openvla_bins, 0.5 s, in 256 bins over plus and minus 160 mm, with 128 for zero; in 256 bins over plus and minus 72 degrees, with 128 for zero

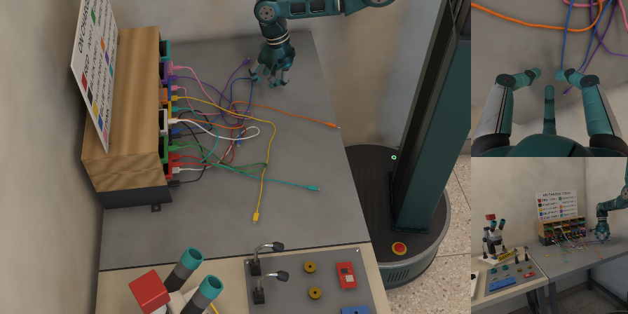R 85 -225 1469, -21 42 88, -74 -66 13, 27, tips 0 -26 154, 17 10 152, -17 10 152. Base. Camera 1058, -6 -62 -78

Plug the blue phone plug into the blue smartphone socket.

118 138 118 128 128 128 42 128 131 127 128 128 128 128 128 128 128 128 128
